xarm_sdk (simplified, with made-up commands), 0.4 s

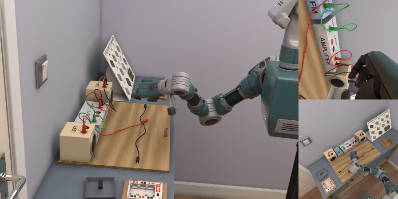R 552 -166 162, 22 -74 -64, 98 19 12, 13, tips 18 27 107, 17 67 108, 6 43 74, -10 40 66, -21 39 59. Base. Camera 379 1306 776, 10 -92 -38, -99 -13 6
arm.set_servo_cartesian([552.2, -166.2, 162.3, 169.6, 49.4, 92.9])
arm.set_gripper_position(113)
arm.move_thumb(17.5, 27.3, 106.6)
arm.move_index(17.3, 66.8, 107.7)
arm.move_middle(6.4, 43.2, 74.2)
arm.move_ring(-9.6, 40.4, 66.0)
arm.move_little(-21.2, 39.3, 59.4)
base.move(0.0, 0.0, 0.0)

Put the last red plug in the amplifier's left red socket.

arm.set_servo_cartesian([546.3, -222.5, 133.8, 174.3, 48.0, 78.3])
arm.move_thumb(17.6, 27.3, 106.8)
arm.move_index(17.4, 66.6, 107.6)
arm.move_middle(5.7, 43.3, 74.5)
arm.move_little(-21.0, 39.2, 59.3)
